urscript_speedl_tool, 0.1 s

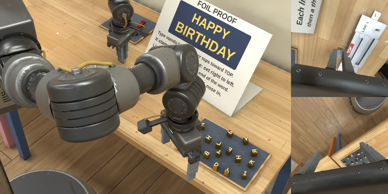R 83 817 612, 0 100 0, -45 0 89, 110. L -76 979 1177, 0 100 1, -55 1 -84, 15. Base. Camera 1055, 0 71 70, 100 -1 0

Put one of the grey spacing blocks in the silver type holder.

speedl(in_tool([0.000, 0.000, 0.000, 0.00, 0.00, 0.00]), a=5) # right
rq_move(0) # right
speedl(in_tool([0.096, 0.146, 0.018, 0.02, -0.03, 0.35]), a=5) # left
rq_move(255) # left
set_base([0.000, 0.000, 0.00])
